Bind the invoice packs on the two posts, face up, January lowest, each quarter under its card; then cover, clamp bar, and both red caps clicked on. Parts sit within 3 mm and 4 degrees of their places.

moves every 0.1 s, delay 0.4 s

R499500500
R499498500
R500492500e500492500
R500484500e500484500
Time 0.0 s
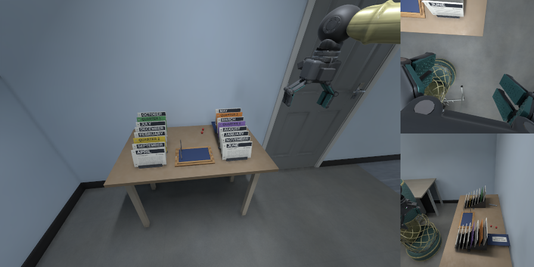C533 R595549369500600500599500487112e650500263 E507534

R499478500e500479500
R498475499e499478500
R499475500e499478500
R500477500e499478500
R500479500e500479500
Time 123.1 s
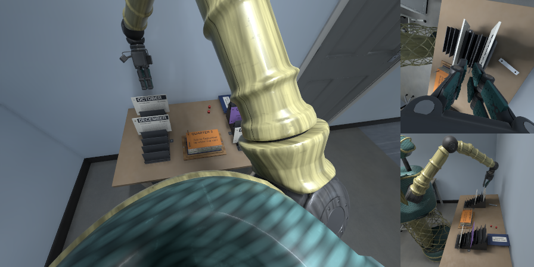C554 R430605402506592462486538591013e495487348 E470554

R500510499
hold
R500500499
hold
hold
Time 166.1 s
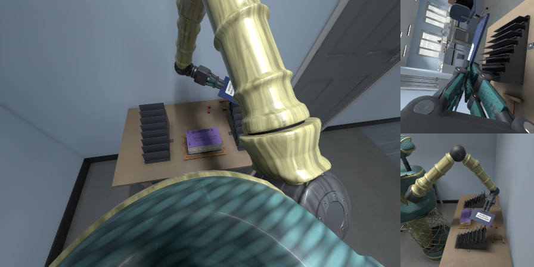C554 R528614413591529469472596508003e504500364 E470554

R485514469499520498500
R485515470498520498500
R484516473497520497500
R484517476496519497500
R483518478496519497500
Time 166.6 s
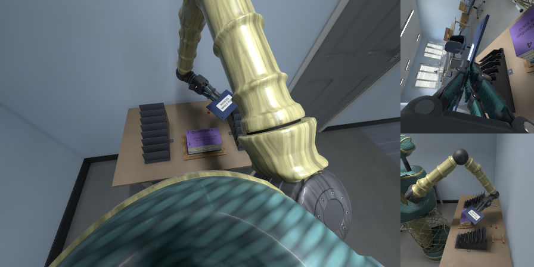C554 R520621395575525438480597515003e504506368 E470554

R482519480495519497500
R482520482494519497500
R482522484494518497500
R483525486494517497500
R484527488495515498500e501531512
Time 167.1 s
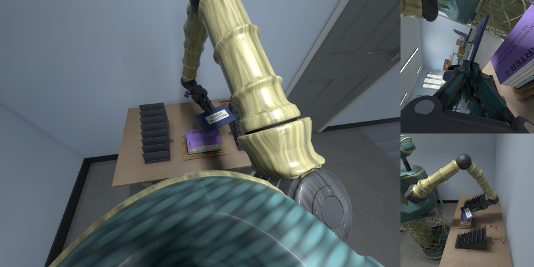C554 R511630382550517415491598515003e506515373 E470554

R490526493497510499500
R496523496499505499500
R499514498
hold
R499500500500500500500
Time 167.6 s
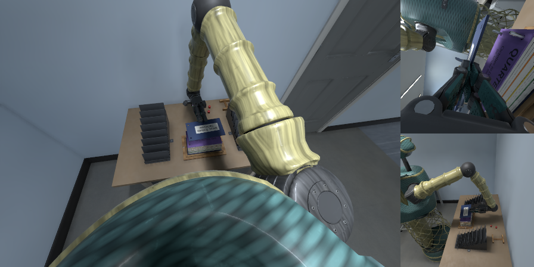C554 R502642374523506403498600506003e507529380 E470554

R500499499
hold
hold
R500501499499501500500
R500503499499502500500
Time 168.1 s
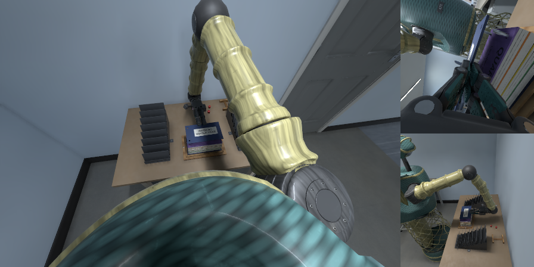C554 R502647374520506402499600506003e507535382 E470554

R500506499
R500507499
R499505499
R499503499
R500503499
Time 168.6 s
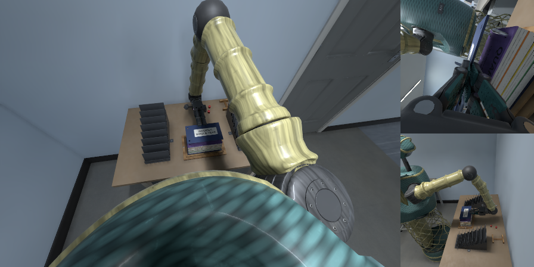C554 R502648374519505402499600505003e508536382 E470554

R500504500
R500505500
R500506500
R500504499501500500500
hold
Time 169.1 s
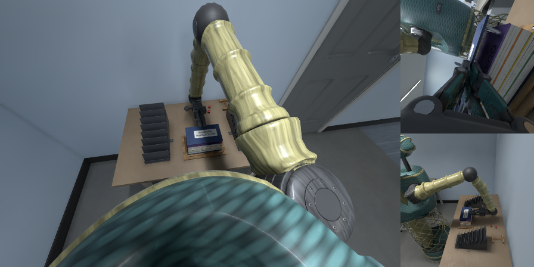C554 R502651374519505402499600505003e508538383 E470554

R500499500501500500500
hold
hold
hold
R500500499500500500510
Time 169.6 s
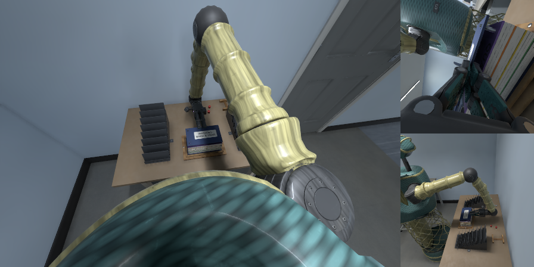C554 R502653374518506402499600506003e508540384 E470554

R500500499500500500507
hold
hold
R503499506
R509498517e503504502
R508498524502502499500
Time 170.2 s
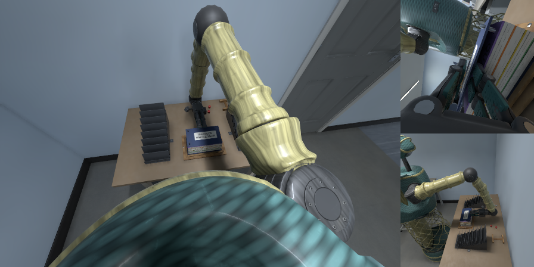C554 R502653374518506402499600506015e508540383 E470554

R499498526505507499500
R488498523507511499527
R479497519509513499500
R473497516510514499500
R471496516511515499500e503485497
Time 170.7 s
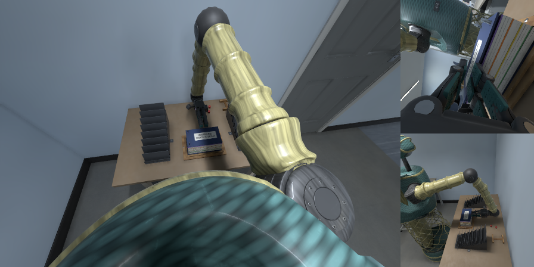C554 R504653379518507402499600506013e509541384 E470554

R472496515511516499500e503483496
R472497515510516499500e504484496
R473497515510516499500e504483495
R475498515511515498500
R477498514511515497500
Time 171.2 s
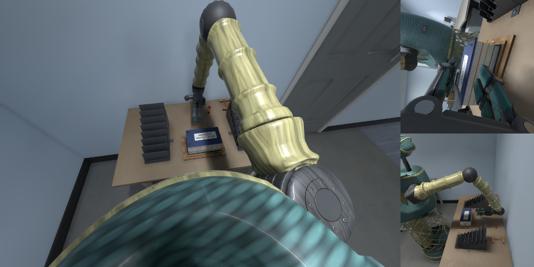C554 R493652391494524403505597523040e513536384 E470554

R479497513511515496500
R482498511511515495500
R485499509510515494500
R487499508509515493500e493477488
R489500508509514492500
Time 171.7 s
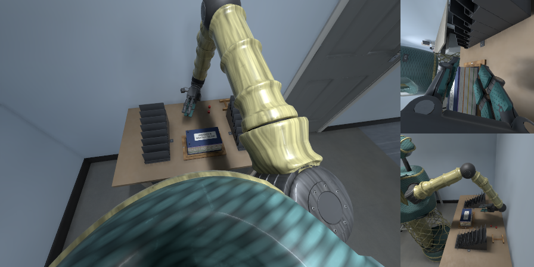C554 R479651400469542415518591539040e515528381 E470554

R491500507510514492500
R492500507510514492500
R493500507509514492500
R492500506509513491500
R491500507509513491500e480482482
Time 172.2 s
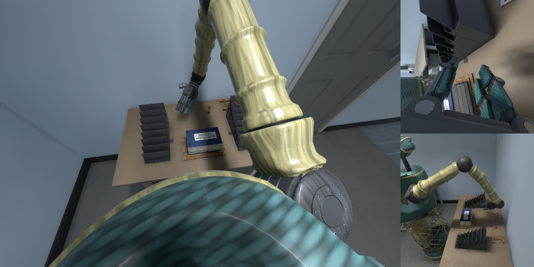C554 R471651405455561435540579546040e512516376 E470554

R490500507508514491500
R489501508507514491500
R487501510507514490500
R484502511506514489500
R481502511506513489500
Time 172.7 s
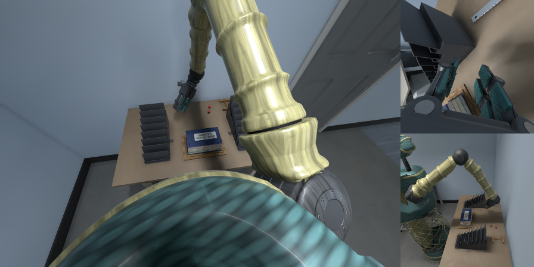C554 R468651409452576457561564546040e505505367 E470554

R478502513505513489500e455504476
R477503514503514489500e450511474
R475504514502514488500e451516475
R474504515502514488500e460517480
R474504515502514488500e470515485
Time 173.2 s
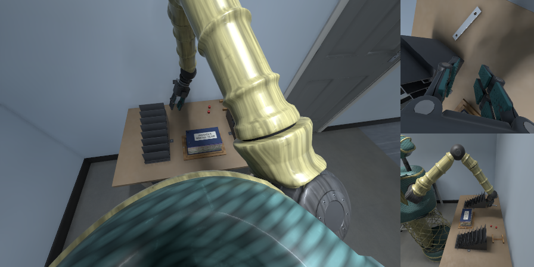C554 R460652415459589479582546533040e490501357 E470554

R475505515502514488500e474517488
R474504515502513488500e475519489
R474504515502513488500e476522491
R476511514502512489500e481525497
R482524511502510491500e488529505
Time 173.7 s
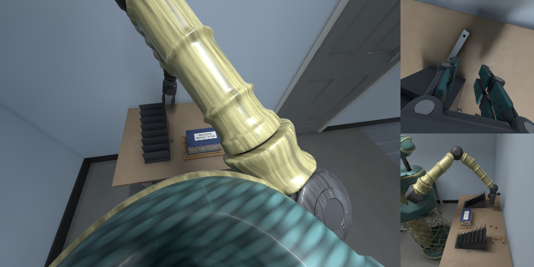C554 R446653424478597493597522509040e467509346 E470554

R489530508502507495500e496526511
R495528504501504498500e504517514
R499518500e507508512
Re504502505
hold
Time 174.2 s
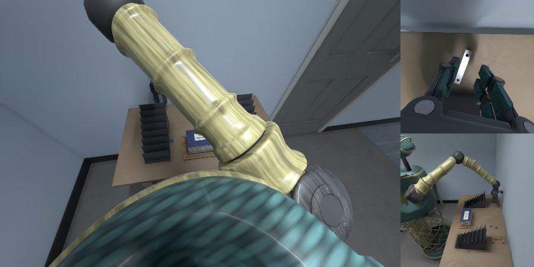C554 R433660432498600499599502486040e456523344 E470554

hold
R500500500
R500504500e503501504
R500511500e508504510
R500516500e508508512
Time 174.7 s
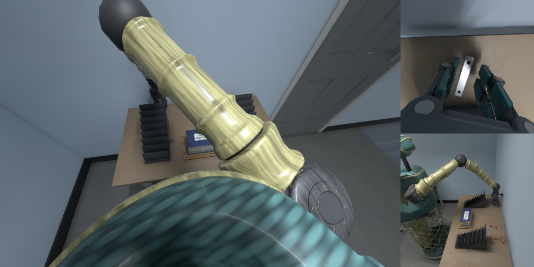C554 R432668432500600500598500482040e457528349 E470554

R500517500
R500512500
hold
hold
R501499500500500500460
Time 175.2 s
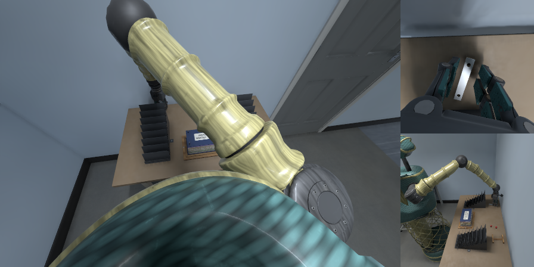C554 R432672432500600500598500483040e459530352 E470554

R500500500
hold
hold
hold
hold
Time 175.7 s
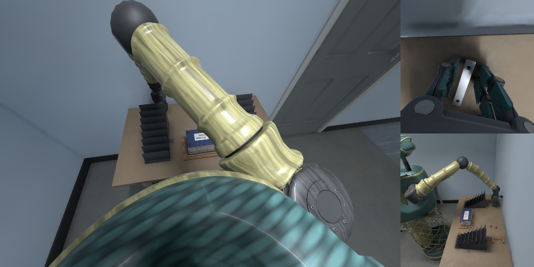C554 R432675432500600500598500483037e460532353 E470554

R500484499
R501468499500499501500
R505454498501498503500
R508448497501498506500
R510446497500498508500
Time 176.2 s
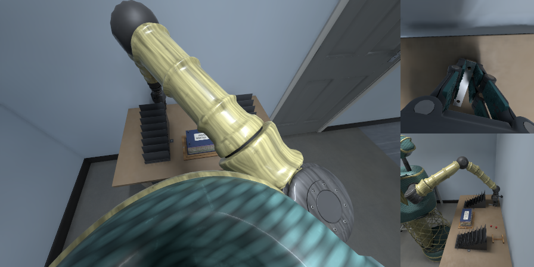C554 R432675432500600500598500483017e460532353 E470554

R511446497500497508500
R513447495500497509500
R514448492500497509500e540455493
R518453484501498509500
R522461475501499508500
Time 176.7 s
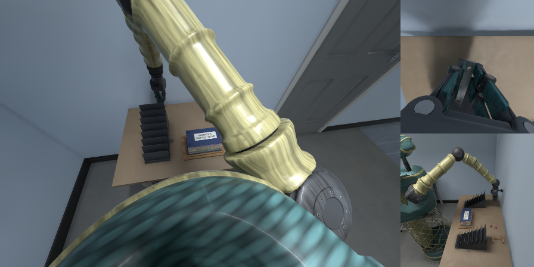C554 R436649431490600502599510486017e469510349 E470554

R525478465500501506500
R527495457499502504500
R527507455
R527511455500500498500
R528513454500497495500
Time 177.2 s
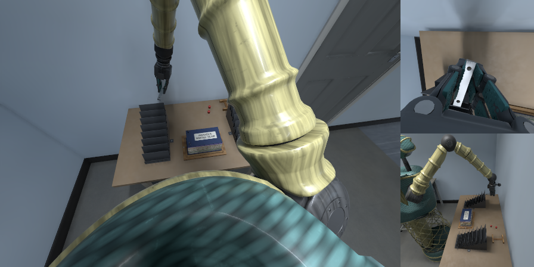C554 R445624422474597504596526490017e492485344 E470554

R527512454499495494500
R528512455499493492500
R530513456499491491500e485492480
R530513456500490490500e482494480
R529513455500490489500e479496480
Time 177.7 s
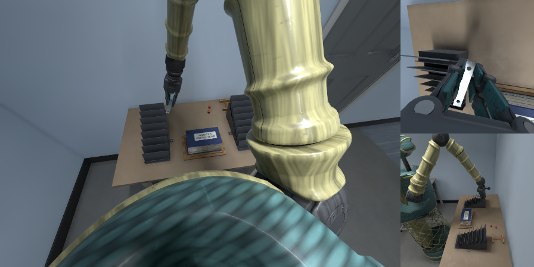C554 R461629397476597504597524491017e505473338 E470554

R529515457499490490500e477499482
R526518462499491491500e477504488
R517521475500494493500
R508521488500497496500
R503514496
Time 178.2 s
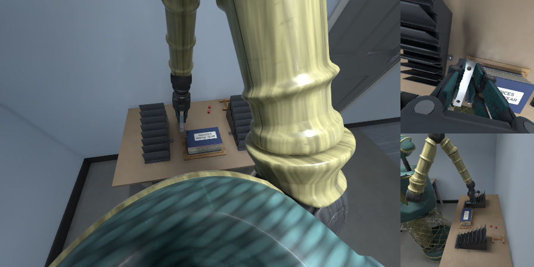C554 R477636373492600501599508508017e500468328 E470554

hold
hold
hold
R499503499
R498506499
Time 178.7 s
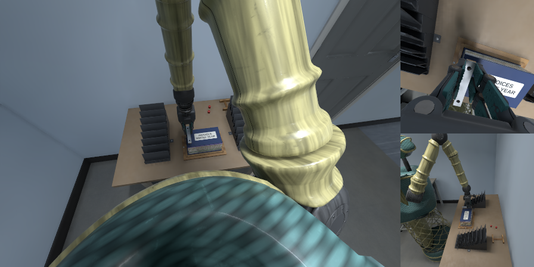C554 R484645363500600500599500515017e492472328 E470554

R499506500499501500500
R500506500
R500508500500500500500
R500510500
R500509500
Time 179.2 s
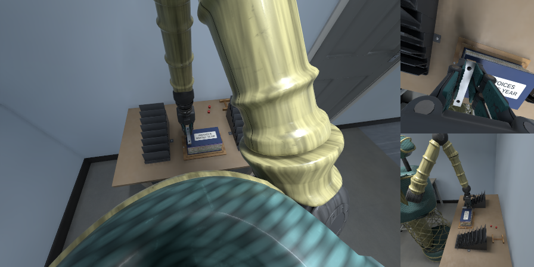C554 R483647363500600500599500515017e491473329 E470554

R499507500
R500504500
R500501499
hold
hold
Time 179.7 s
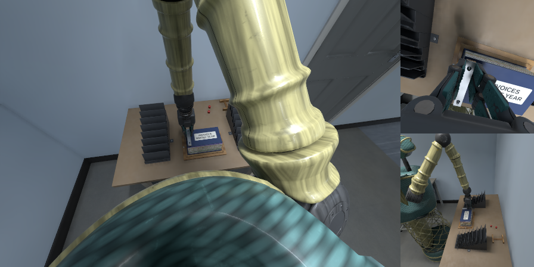C554 R483651363500600499599500515017e491477334 E470554

R500500500500500500515
hold
hold
hold
R500497500
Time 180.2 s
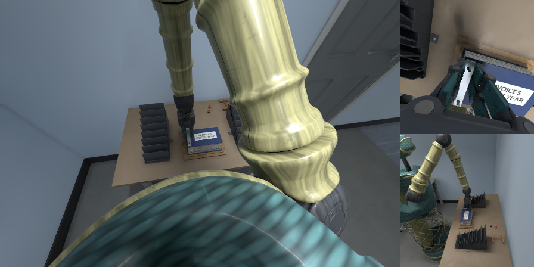C554 R483652363500600500599500515017e491477335 E470554

R500487500
R501477503
R508480517500502500500
R516490534500503500508
R521500546500503499500
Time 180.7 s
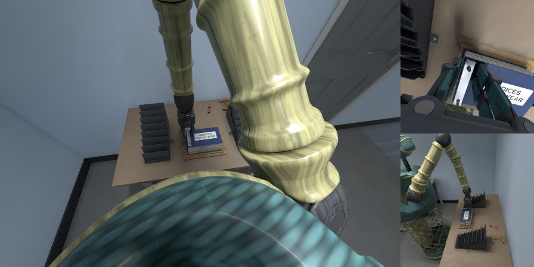C554 R483652363500600500599500515032e491477334 E470554

R523504548500503499500
R523504547501502498500
R523504547
R523506547
R523509547
